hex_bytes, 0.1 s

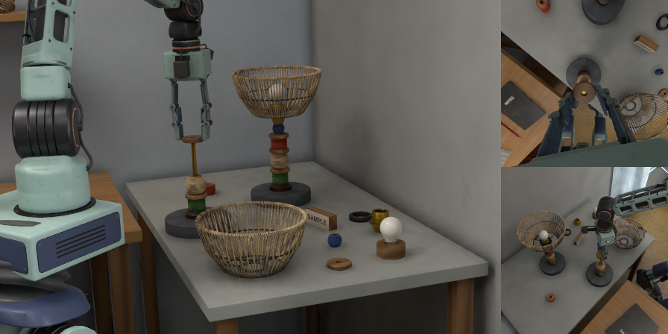R -151 373 1885, 1 100 -1, 96 -1 -26, 50. Base. Camera 1350, -1 24 97, 100 4 0

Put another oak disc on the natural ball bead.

7F87FA85E800800800B49800800800
